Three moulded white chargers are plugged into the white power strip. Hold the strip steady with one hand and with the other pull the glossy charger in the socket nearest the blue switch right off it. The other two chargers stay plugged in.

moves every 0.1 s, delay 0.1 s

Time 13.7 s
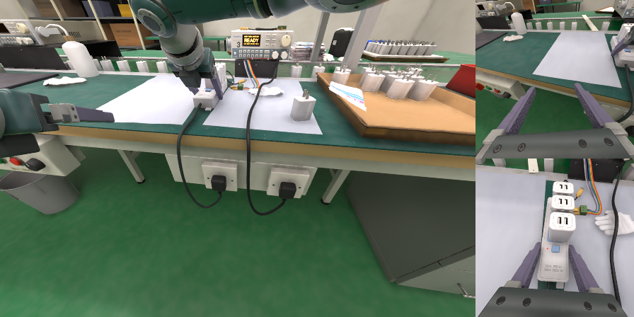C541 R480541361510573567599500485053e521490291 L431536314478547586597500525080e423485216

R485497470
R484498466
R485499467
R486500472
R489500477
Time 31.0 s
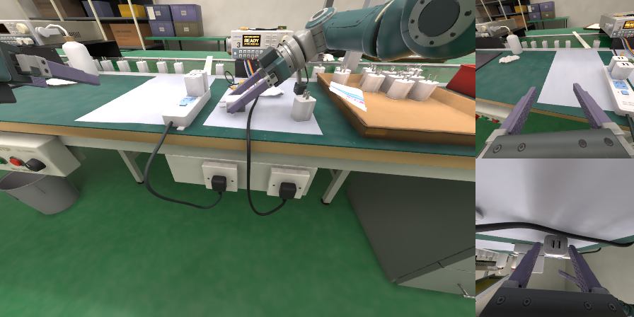C541 R494541346420559492510500401058e551497296 L424523327488538592599500512076e426476222

R512480501501500500500
R512472501508499498500 L500500500
R508469499515497496518
R501473496525494491500
R495477495534491487500
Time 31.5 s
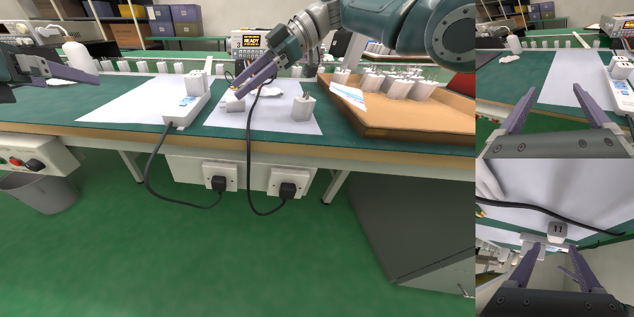C541 R499530346422563499513514402058e561501293 L424523327488538592599500512076e426476222

R487482492538488484500
R482485490538486482500
R476488487536486479500
R472490486534485477500
R468495483531485475500
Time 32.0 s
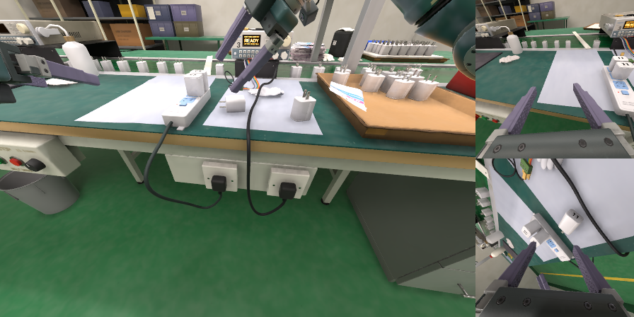C541 R491522341443577530544559433076e562502293 L424523327488538592599500512076e426476222

R466498482530485472500
R465501481528485469500
R466502482525485468500
R471505484523485466500
R475506486521485464500
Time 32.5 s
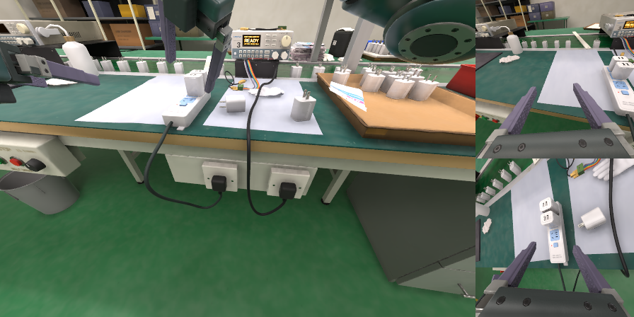C541 R474522332473578557586546478076e538497295 L424523327488538592599500512076e426476222

R483507490516487467500
R491506494512490472500
R497504498507494481500
R499502499504497489500
R500502500
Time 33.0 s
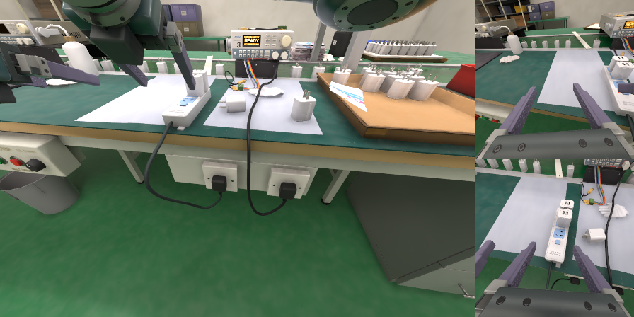C541 R468524329498570571600503500076e523492291 L424523327488538592599500512076e426476222

R500501500500499499500
hold
hold
R502504506500504500500
R503510513500508500500
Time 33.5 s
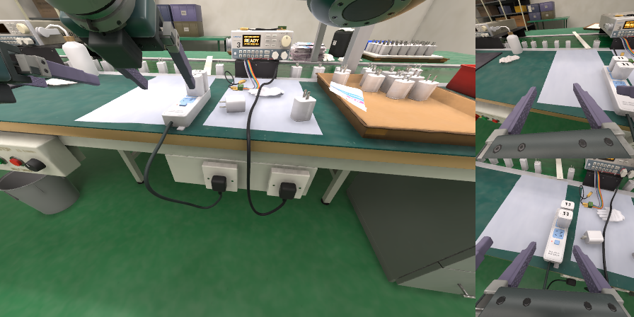C541 R468525329499570572600500501076e523492291 L424523327488538592599500512076e426476222

R504520518500511500500
R504528518500511500500
R504530515500507500500
R502526511
R501520508
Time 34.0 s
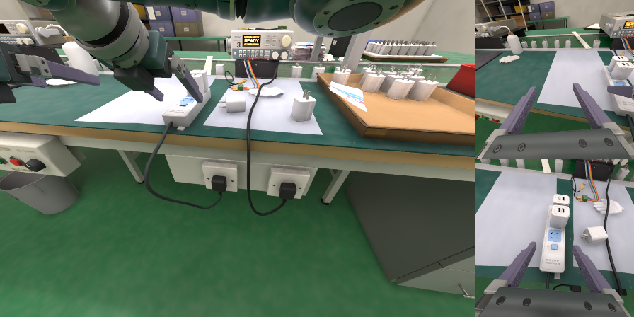C541 R470536337510570571599500486076e519494287 L424523327488538592599500512076e426476222

R500514506
R500508504
R501505502
hold
hold
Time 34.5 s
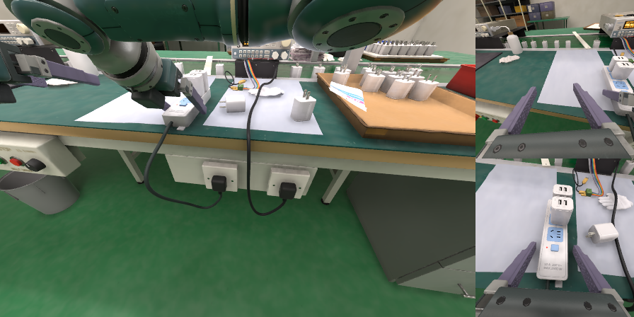C541 R470542339510570571599500486076e518496286 L424523327488538592599500512076e426476222

hold
R500500500500500500464
hold
hold
hold
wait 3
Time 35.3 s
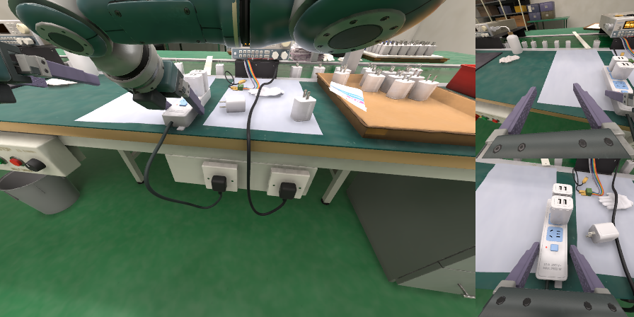C541 R470542339510570571599500486054e519496286 L424523327488538592599500512076e426476222

hold
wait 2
R500498502
R501496504
R504494509
R507494515
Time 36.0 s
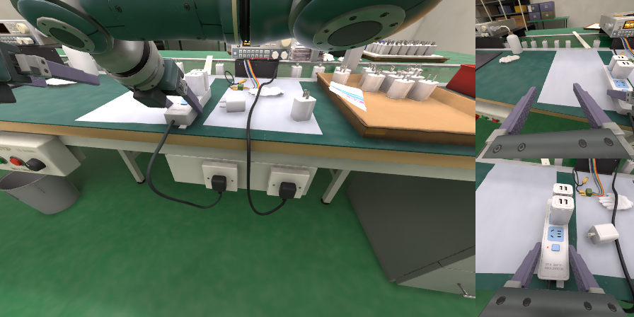C541 R471541341510570571599500486053e519495287 L424523327488538592599500512076e426476222

R510496524
R513497530501501500500
R514498533
R514498533
R512499529
